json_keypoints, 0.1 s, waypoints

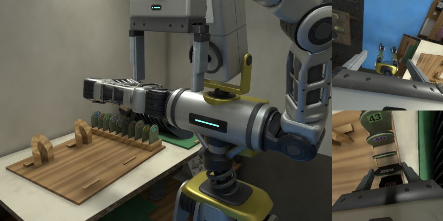R -191 -642 110, 3 -29 -96, -99 -11 0, 75. L 395 84 531, 0 0 -100, 0 -100 0, 110. Base. Camera 753 372 628, -74 -59 -31, -63 78 1
{"right": {"points": [-195.3, -606.9, 224.4, -144.1, -636.9, 109.8, -238.6, -647.4, 109.7]}, "left": {"points": [394.8, 84.4, 651.2, 394.9, 19.2, 531.3, 394.8, 149.2, 531.1]}, "base": [0.0, 0.0, 0.000]}

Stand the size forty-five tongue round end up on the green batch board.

{"right": {"points": [-194.8, -605.9, 230.0, -149.2, -637.6, 115.4, -233.6, -646.7, 115.8]}, "left": {"points": [395.7, 84.2, 651.3, 395.8, 19.0, 531.4, 395.6, 149.0, 531.2]}, "base": [-0.5, 0.0, 0.000]}
